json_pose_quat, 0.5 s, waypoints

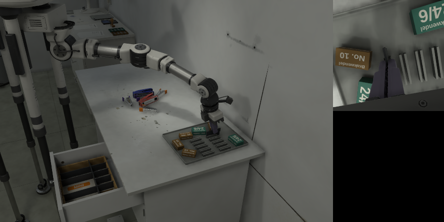R 947 -175 178, 20 12 -97, 51 -86 0, 2. Base. Camera 843 -1331 942, -8 86 -50, 100 9 0
{"arm": {"position": [0.947, -0.175, 0.178], "rotation": [0.032, -0.958, -0.261, -0.112], "gripper": 0.002}, "base": [0.000, 0.000, 0.000]}

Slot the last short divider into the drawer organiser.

{"arm": {"position": [0.916, -0.197, 0.219], "rotation": [0.019, -0.982, -0.148, -0.116], "gripper": 0.000}}
